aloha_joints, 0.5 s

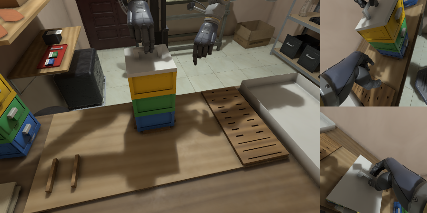R joints 41 97 -81 128 59 -90 85, 420 -104 352, 9 0 -100, 100 2 9, 11, tips 15 33 125, 24 59 125, 6 59 126, -10 43 56, -22 42 51. L joints 66 79 -102 135 52 -58 37, 346 116 244, 0 0 -100, -77 64 0, 36, tips 15 -12 124, 15 -81 125, 6 -44 74, -10 -40 66, -21 -39 60. Torso joints 703. Base. Camera 980 -164 627, -70 12 -70, 19 98 -2
[1.157, 1.381, -1.788, 2.354, 0.915, -1.008, 0.640, 0.37, 0.015, -0.012, 0.124, 0.015, -0.081, 0.125, 0.006, -0.044, 0.074, -0.010, -0.040, 0.066, -0.021, -0.039, 0.060, 0.722, 1.698, -1.410, 2.228, 1.036, -1.563, 1.480, 0.11, 0.015, 0.033, 0.125, 0.024, 0.059, 0.125, 0.006, 0.059, 0.126, -0.010, 0.043, 0.056, -0.022, 0.042, 0.051, 0.703, 0.000, 0.000, 0.000]

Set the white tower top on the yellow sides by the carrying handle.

[1.157, 1.381, -1.788, 2.354, 0.915, -1.008, 0.640, 0.38, 0.015, -0.011, 0.124, 0.015, -0.082, 0.125, 0.006, -0.044, 0.074, -0.010, -0.040, 0.066, -0.021, -0.039, 0.060, 0.723, 1.695, -1.415, 2.227, 1.031, -1.560, 1.479, 0.30, 0.015, 0.025, 0.124, 0.024, 0.068, 0.125, 0.006, 0.069, 0.126, -0.010, 0.040, 0.061, -0.022, 0.040, 0.055, 0.703, 0.000, 0.000, 0.000]
